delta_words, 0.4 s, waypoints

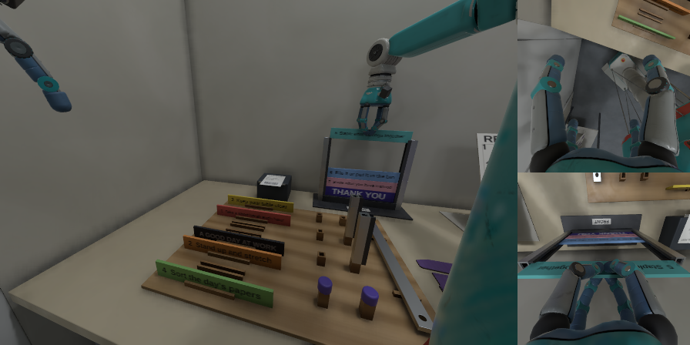R 352 46 592, -2 100 2, -45 -3 89, 6, tips 0 -9 123, 9 0 123, 0 10 123, -11 0 122. L -250 -15 140, 0 100 0, 70 0 72, 126, tips 0 73 123, 73 0 123, 0 -73 123, -73 0 123. Base. Head -46 17. Camera 310, 0 30 95, 100 0 0

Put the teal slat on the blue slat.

R left 1 down 42 tipright 1 close 6t500513492i482500488m500481488r518500489 L right 0 B500500500
